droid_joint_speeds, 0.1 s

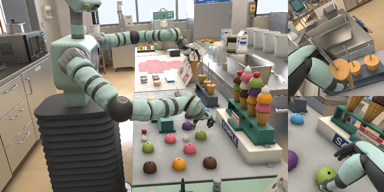R joints 45 53 -44 79 93 -50 26, 579 -236 862, -10 36 -93, 97 25 0, 64, tips 13 1 105, 18 78 106, 4 78 105. L joints 77 61 -61 83 85 -67 81, 653 238 1053, 9 -32 -94, -97 -24 -1, 41, tips 13 -12 104, 18 -66 105, 3 -65 105. Torso joints 273. Base. Camera 317 -1215 1398, 1 94 -35, 100 -3 -6

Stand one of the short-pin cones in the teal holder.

[0.00, 0.00, 0.00, 0.00, 0.00, 0.00, 0.00, 0.21, 0.000, 0.000, 0.000, 0.000, 0.000, 0.000, 0.000, 0.000, 0.000, -0.21, 0.34, 0.14, 0.85, 0.23, 0.13, -0.28, 0.67, 0.000, 0.000, 0.000, 0.000, 0.000, 0.000, 0.000, 0.000, 0.000, 0.000, 0.000, 0.000, 0.00]
